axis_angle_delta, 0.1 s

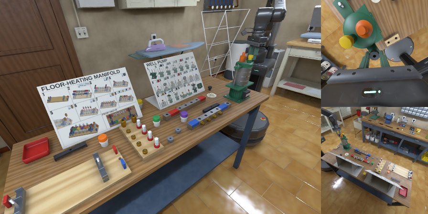R 570 100 1037, 0 0 -100, -62 -79 0, 28. Base. Camera 1655 383 1297, -59 -61 -52, -70 71 -4

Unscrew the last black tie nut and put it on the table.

position: -0.1 0.0 0.0; rotation: 0.00 0.00 1.00 27.0; gripper: 0.1
base: 0.0 0.0 0.0
